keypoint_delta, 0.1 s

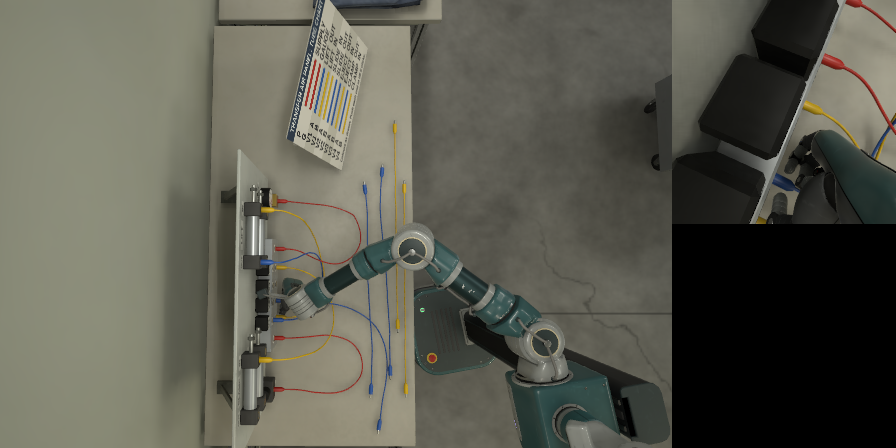R -168 1269 -147, -34 75 -57, 1 61 80, 13, tips 18 27 106, 17 67 108, 7 44 71, -10 40 62, -22 38 58. Camera 1320, 0 100 7, 100 0 0

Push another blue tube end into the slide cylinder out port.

R500500500500502504500497497t500500500i500499500m500500503r500500502l500500500
